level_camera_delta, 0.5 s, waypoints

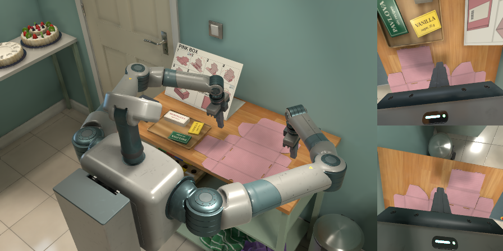R 395 1223 1229, 11 98 14, -58 17 -80, 0. L 92 1220 1449, 10 99 13, 56 -16 81, 0. Base. Camera 1301, -3 64 77, 100 5 0

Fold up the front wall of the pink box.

R500503500500500501501 L500506500500502500500 B500500500
